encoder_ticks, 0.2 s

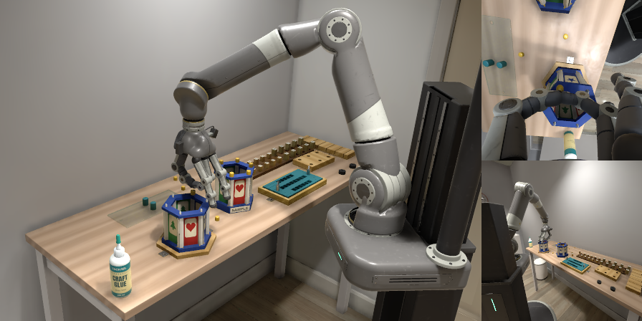R joints 58 22 43 107 -36 70 -165, 518 -191 151, -1 0 -100, -74 67 1, 0, tips 0 -10 156, 30 94 177, 0 6 158, -30 94 176. Torso joints 646. Base. Camera 524 1062 788, -10 -91 -40, -100 9 4
2709,2293,2536,3260,1637,2839,167,0,0,-10,156,30,94,177,0,6,158,-30,94,176,646,0,0,2048

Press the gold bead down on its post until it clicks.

2710,2291,2536,3257,1637,2845,163,0,0,5,146,30,95,176,0,-20,140,-30,94,177,646,0,0,2048
